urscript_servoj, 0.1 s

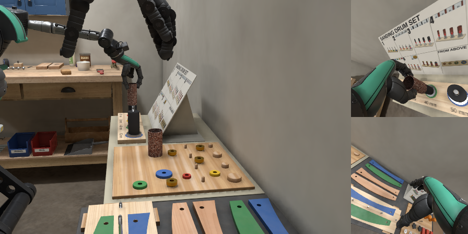R joints 108 88 -66 113 -91 91 -155, 417 -384 414, 0 0 -100, 100 0 0, 96, tips 15 -12 123, 21 106 124, 4 106 125, -13 107 122, -28 104 102. L joints 55 104 -60 105 68 -52 50, 426 574 190, 1 0 -100, -81 -58 -1, 33, tips 14 -22 124, 24 -70 125, 7 -71 125, -10 -43 56, -22 -42 51. Torso joints 289. Base. Camera 439 -808 445, 12 95 -27, 99 -12 1
servoj([1.8825, 1.5299, -1.1504, 1.9726, -1.5831, 1.5845, -2.7036]) # right
rq_move(0) # right
set_thumb([0.015, -0.012, 0.123]) # right
set_index([0.021, 0.106, 0.124]) # right
set_middle([0.004, 0.106, 0.125]) # right
set_ring([-0.013, 0.107, 0.122]) # right
set_little([-0.028, 0.104, 0.102]) # right
servoj([0.9646, 1.8159, -1.0461, 1.8293, 1.1920, -0.9121, 0.8807]) # left
rq_move(167) # left
set_thumb([0.014, -0.022, 0.124]) # left
set_index([0.024, -0.070, 0.125]) # left
set_middle([0.007, -0.071, 0.125]) # left
set_ring([-0.010, -0.043, 0.056]) # left
set_little([-0.022, -0.042, 0.051]) # left
set_torso([0.289])
set_base([0.000, 0.000, 0.0000])

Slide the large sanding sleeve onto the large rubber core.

servoj([0.9596, 1.8134, -1.0534, 1.8284, 1.1838, -0.9011, 0.8885]) # left
rq_move(206) # left
set_thumb([0.016, -0.035, 0.122]) # left
set_index([0.023, -0.064, 0.124]) # left
set_middle([0.007, -0.065, 0.123]) # left
set_little([-0.021, -0.041, 0.051]) # left
set_base([0.000, 0.000, -0.0001])
